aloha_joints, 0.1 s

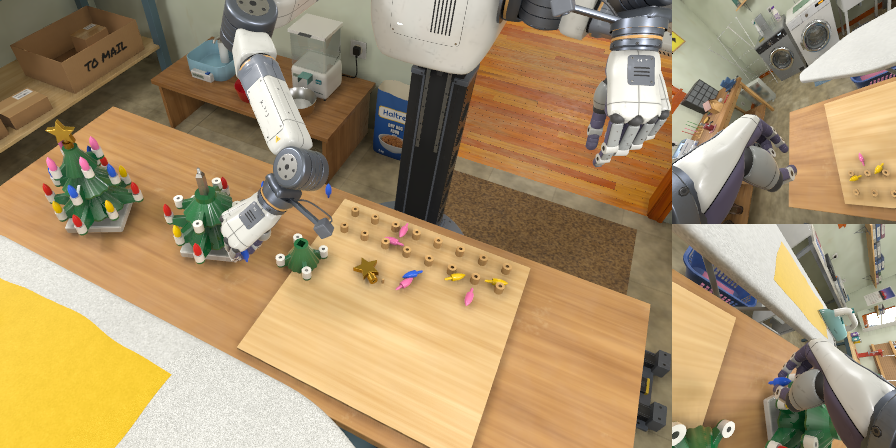R joints 89 8 -114 62 59 -80 81, 685 -122 107, -13 -31 -94, 91 -41 1, 1, tips 15 36 124, 17 60 125, 6 44 66, -10 40 59, -21 40 53. L joints 92 78 -60 123 73 -100 60, 460 379 383, 0 0 -100, -92 -39 0, 11, tips 15 -29 124, 15 -66 125, 6 -44 74, -10 -40 66, -21 -39 60. Torso joints 720. Base. Camera 1127 301 843, -59 -31 -74, -46 89 0
[1.605, 1.369, -1.054, 2.143, 1.276, -1.747, 1.051, 0.12, 0.015, -0.029, 0.124, 0.015, -0.066, 0.125, 0.006, -0.044, 0.074, -0.010, -0.040, 0.066, -0.021, -0.039, 0.060, 1.558, 0.143, -1.986, 1.082, 1.038, -1.404, 1.410, 0.01, 0.015, 0.036, 0.124, 0.017, 0.060, 0.125, 0.006, 0.044, 0.066, -0.010, 0.040, 0.059, -0.021, 0.040, 0.053, 0.720, 0.000, 0.000, 0.000]

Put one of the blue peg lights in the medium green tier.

[1.605, 1.368, -1.054, 2.142, 1.276, -1.749, 1.051, 0.12, 0.015, -0.028, 0.124, 0.014, -0.066, 0.126, 0.006, -0.044, 0.074, -0.010, -0.040, 0.065, -0.021, -0.039, 0.059, 1.626, 0.267, -1.964, 1.189, 1.056, -1.452, 1.387, 0.00, 0.017, 0.047, 0.120, 0.018, 0.049, 0.121, 0.006, 0.044, 0.063, -0.010, 0.041, 0.057, -0.021, 0.041, 0.051, 0.720, 0.000, 0.000, 0.000]
